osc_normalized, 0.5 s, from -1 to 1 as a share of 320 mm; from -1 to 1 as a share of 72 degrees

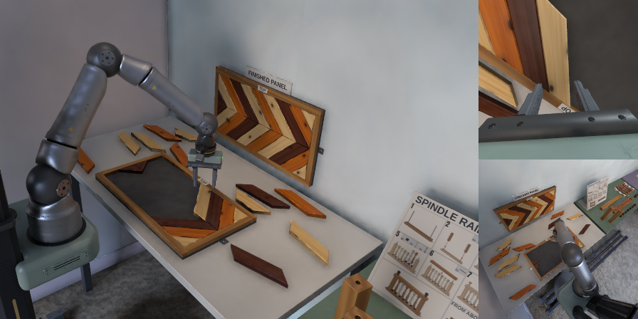R 517 -108 63, 0 0 -100, -69 72 0, 52. Base. Camera -322 -1102 888, 62 62 -49, 73 -68 6

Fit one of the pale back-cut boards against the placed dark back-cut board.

[0.000, 0.000, 0.000, 0.000, 0.000, 0.000, 0.05, -0.004, -0.118, 0.000]
